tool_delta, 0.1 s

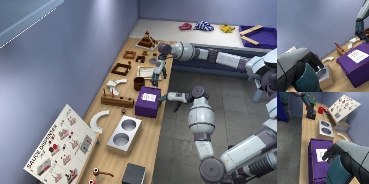R 165 1041 1320, 17 98 -2, -68 11 -73, 91, tips 21 2 153, 30 113 155, 5 115 155. L 186 1018 1009, -34 94 8, 91 35 -22, 90, tips 21 -3 153, 30 -113 155, 6 -113 154. Base. Camera 1234, -1 66 75, 100 1 0

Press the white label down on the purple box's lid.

R490457486493491512499t500500500i500500500m501498500 L500500501500500500499t500500500i500500500m500500500 B500500500
